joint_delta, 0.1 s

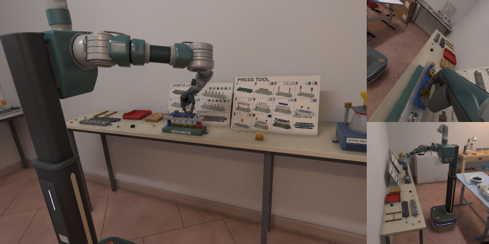R joints 75 57 -93 77 -57 63 99, 538 -252 127, -1 -1 -100, 4 100 -1, 10, tips 16 29 124, 16 62 126, 6 45 62, -10 42 56, -22 42 51. Torso joints 773. Base. Camera -549 -750 457, 85 42 -31, 42 -91 -8

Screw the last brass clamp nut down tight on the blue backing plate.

R512569463621405310784490t502515496i502484495m500499501r500500500l500500500 B500500500
